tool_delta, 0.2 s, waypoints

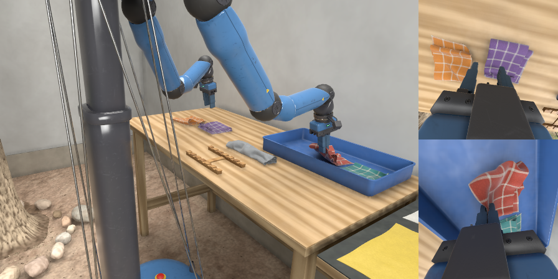R 458 420 1132, 18 98 9, 90 -20 39, 6. L 7 356 1619, 11 98 14, 54 5 -84, 44. Base. Camera 478, 0 32 95, 100 -1 0

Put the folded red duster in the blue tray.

R501509486497500497499 L500500500 B500500500
